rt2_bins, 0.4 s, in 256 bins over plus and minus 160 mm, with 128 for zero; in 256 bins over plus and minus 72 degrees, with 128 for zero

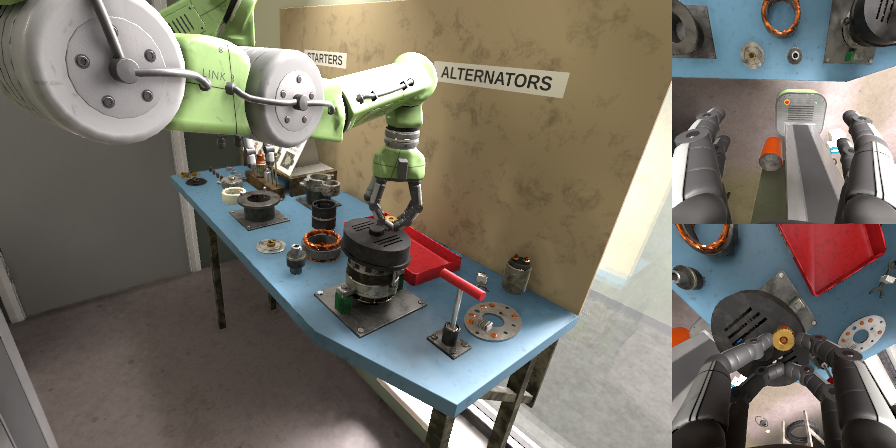R 555 -65 189, 0 0 -100, 81 -59 0, 20, tips 19 -18 147, 18 18 147, -18 6 143, -18 -6 143. L 355 159 299, 0 0 -100, 0 -100 0, 126, tips 18 74 147, 18 -74 147, -18 -74 147, -18 74 147. Base. Camera 68 -541 500, 54 72 -43, 81 -58 4

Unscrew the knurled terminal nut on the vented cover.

0 128 128 128 128 128 129 204 128 115 132 128 144 133 128 135 130 128 122 130 128 128 128 128 128 128 0 128 128 128 128 128 128 128 128 128 128 128 128 128 128 128
